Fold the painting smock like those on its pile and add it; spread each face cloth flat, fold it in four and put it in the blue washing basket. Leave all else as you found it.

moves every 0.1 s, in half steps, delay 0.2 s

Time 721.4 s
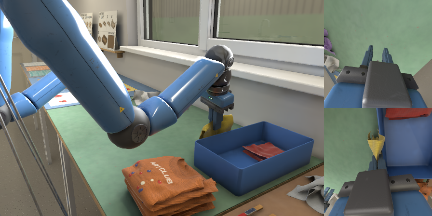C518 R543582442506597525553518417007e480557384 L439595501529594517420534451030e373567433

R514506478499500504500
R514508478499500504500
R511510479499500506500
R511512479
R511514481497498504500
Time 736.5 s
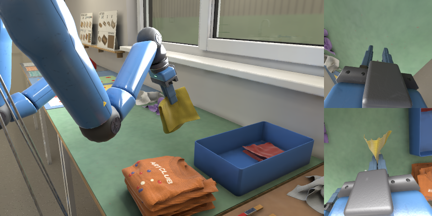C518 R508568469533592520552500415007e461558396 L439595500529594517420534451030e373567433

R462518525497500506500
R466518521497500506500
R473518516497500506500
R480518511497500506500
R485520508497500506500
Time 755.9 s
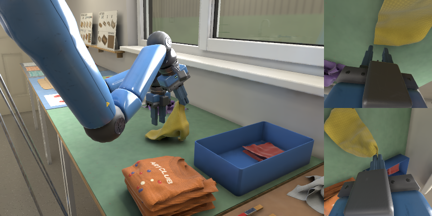C518 R520569469539589523576455547002e464558395 L497603502499600500424499435030e426558468

L507514495498500502500
L503510496
hold
hold
hold
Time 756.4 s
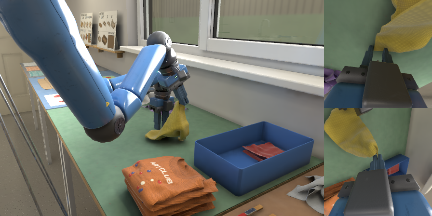C518 R520569469539589523576455547002e464558395 L499607501496600498424495435030e429556469

L500500500
L500502500
L500504500
hold
L500502500500500500496
L500504500
L500504500
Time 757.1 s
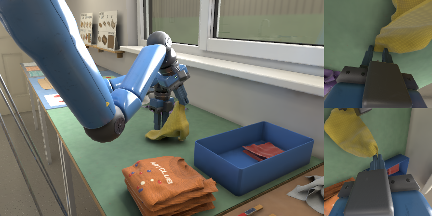C518 R520569469539589523576455547002e464558395 L499608501496600498424495435030e429556469

L498506500
hold
hold
L498506500500500500497
L498504500500500500490
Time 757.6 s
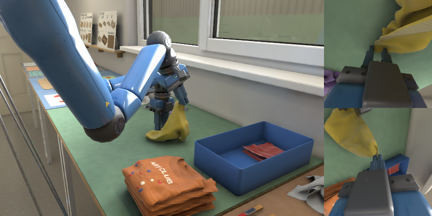C518 R520569469539589523576455547002e464558395 L499608501497600498424496435026e429556469

hold
L500506500500500502509
hold
hold
L500504500
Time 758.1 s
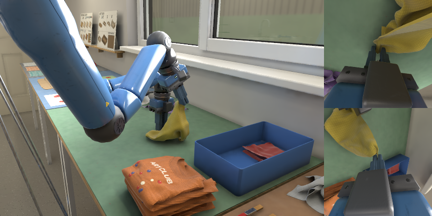C518 R520569469539589523576455547002e464558395 L499608501496600497424496435016e429556469

hold
hold
hold
L500506500500500500494
hold
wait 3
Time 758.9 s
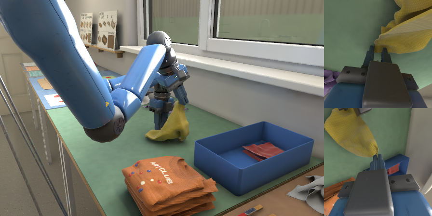C518 R520569469539589523576455547002e464558395 L499608501496600497424495435025e429556469

L500508500
L500506500500500500493
hold
hold
hold
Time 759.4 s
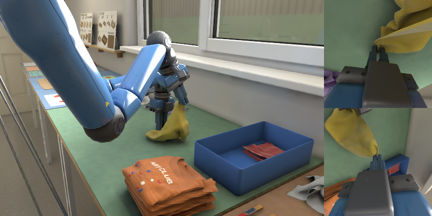C518 R520569469539589523576455547002e464558395 L499608501496600497424495435012e429556469

L500506502502500500496
hold
hold
R500500502
L498506500500500500495
hold
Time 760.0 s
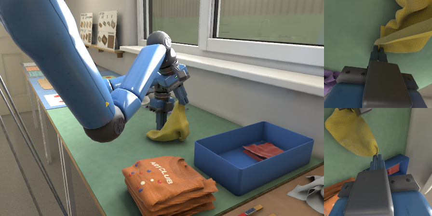C518 R520569469539589523576455547002e464558395 L499608501496600498424496435007e429556469

hold
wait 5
R502500500 L498500502500500498500
R502498498 L497492504503500496500
R502494498502500498500 L499480506505502493500
R505492497 L499468506508504489500
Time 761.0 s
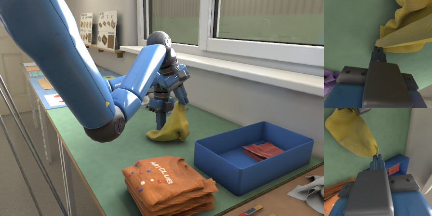C518 R520569469539589523576455547002e464558395 L499608501497600498424496435002e428556469

R505492497502500498500 L497464506508504489500
R505490497 L497464508508504489500
R505490497500500498500 L498464510508504489500
R507488497503500496500 L498466512508504489500
R509486497503500496500 L498464512508504487500
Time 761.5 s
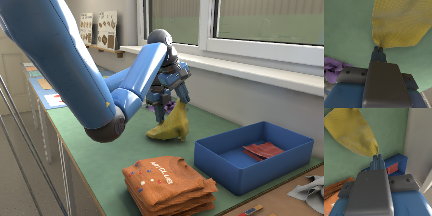C518 R521567469540588525575453546002e464558395 L498599503507600505422509438002e424559467

R509484495503500496500 L496460512510504487500
R507480495503500494500 L496458514510506487500
R507480495503500494500 L498458516510506487500
R509480497503500494500 L498458514510504487500
R510480498503500494500 L498456514510504487500
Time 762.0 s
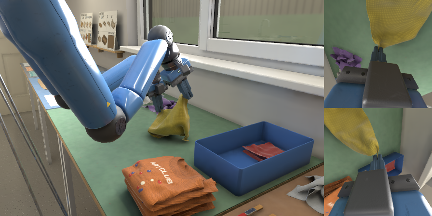C518 R523563467543586527573449545002e465558395 L498588507520597512421523443002e420561466

R510478498503500494500 L500456514508504487500
R510478498505500495500 L500456512508504487500
R508478499505500495500 L500456512510504487500
R508478499503500494500 L502456510510502487500
R510476500503500492500 L504454511508502487500
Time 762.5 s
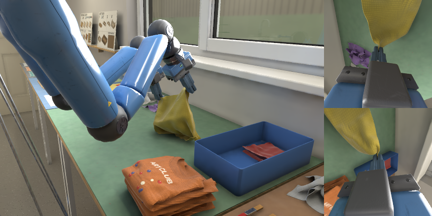C518 R526557467547583530571444543002e466558395 L497576510532593520423538449002e418562466

R510476500503500492500 L504452513508502487500
R510476502503500494500 L504452513510502487500
R510476502505500495500 L506454513510502487500
R510474502505500495500 L506454511508502487500
R508474501503500494500 L505454509508500487500
